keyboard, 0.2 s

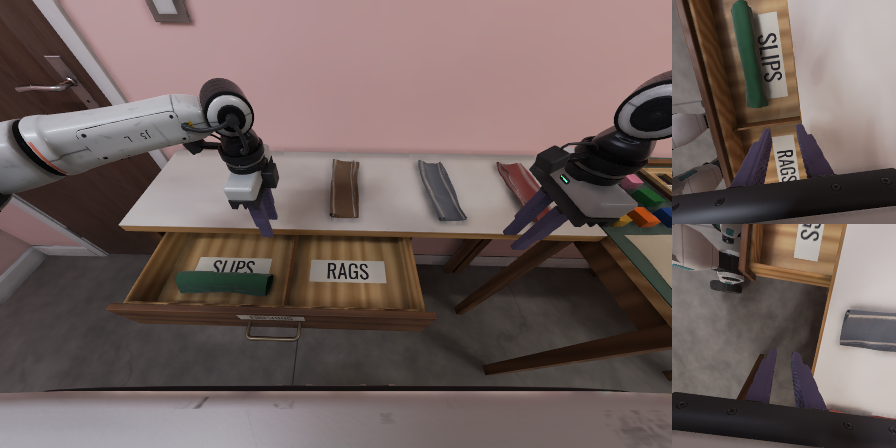R 365 373 257, 0 100 0, 2 0 100, 24. L -154 407 319, 0 100 -1, 2 1 100, 40. Base. Head 0 52. Camera 1275, 0 79 61, 100 0 0

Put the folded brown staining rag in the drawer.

L> d38 r1 w21
